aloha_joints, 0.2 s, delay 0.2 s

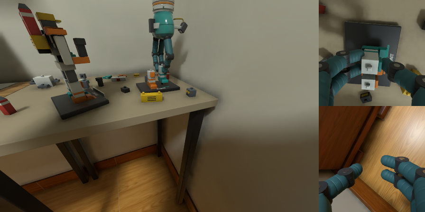R joints 41 -11 146 43 86 24 89, -127 -243 275, -62 -1 -78, 52 74 -42, 25, tips 0 -22 145, 12 21 147, -12 21 147. L joints 126 30 -91 69 -76 79 -96, 574 -33 853, 3 -1 -100, -94 -34 -3, 21, tips 0 19 144, 12 -18 146, -12 -19 146. Torso joints 371. Base. Head -3 29. Camera 184 -4 919, 87 -4 -49, -4 -100 0
[2.207, 0.531, -1.595, 1.205, -1.328, 1.383, -1.679, 0.16, 0.000, 0.019, 0.144, 0.012, -0.018, 0.146, -0.012, -0.019, 0.146, 0.716, -0.199, 2.548, 0.753, 1.498, 0.411, 1.549, 0.20, 0.000, -0.022, 0.145, 0.012, 0.021, 0.147, -0.012, 0.021, 0.147, 0.371, 0.000, 0.000, 0.000, -0.044, 0.513]

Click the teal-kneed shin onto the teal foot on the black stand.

[2.195, 0.515, -1.601, 1.186, -1.331, 1.383, -1.685, 0.04, 0.000, -0.007, 0.132, 0.012, 0.002, 0.137, -0.012, 0.001, 0.138, 0.716, -0.199, 2.548, 0.754, 1.499, 0.411, 1.549, 0.20, 0.000, -0.021, 0.146, 0.012, 0.021, 0.147, -0.012, 0.021, 0.147, 0.371, 0.000, 0.000, 0.000, -0.044, 0.513]
